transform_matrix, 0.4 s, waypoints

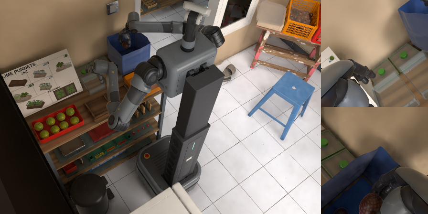R 606 21 188, -34 2 -94, 91 24 -33, 41, tips 17 18 123, 26 76 125, 6 74 124, -13 42 57. L 464 317 189, 0 -1 -100, -100 -2 0, 96, tips 17 13 122, 29 -106 123, 6 -107 125, -18 -107 121. Base. Camera -754 814 1726, 43 -37 -82, -57 -82 7
right matrix: -0.215 0.915 -0.342 0.606 0.972 0.235 0.018 0.021 0.097 -0.329 -0.940 0.188; gripper: 0.041; thumb: 0.017 0.018 0.123; index: 0.026 0.076 0.125; middle: 0.006 0.074 0.124; ring: -0.013 0.042 0.057
left matrix: 0.022 -1.000 0.003 0.464 -1.000 -0.022 -0.010 0.317 0.010 -0.003 -1.000 0.189; gripper: 0.096; thumb: 0.017 0.013 0.122; index: 0.029 -0.106 0.123; middle: 0.006 -0.107 0.125; ring: -0.018 -0.107 0.121
base: 0.000 0.000 0.000

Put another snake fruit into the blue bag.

right matrix: -0.213 0.903 -0.373 0.619 0.970 0.240 0.026 0.017 0.113 -0.357 -0.927 0.091; gripper: 0.026; thumb: 0.018 0.030 0.121; index: 0.025 0.070 0.124; middle: 0.006 0.068 0.123; ring: -0.013 0.041 0.058
left matrix: 0.022 -1.000 0.003 0.464 -1.000 -0.022 -0.011 0.317 0.011 -0.003 -1.000 0.189
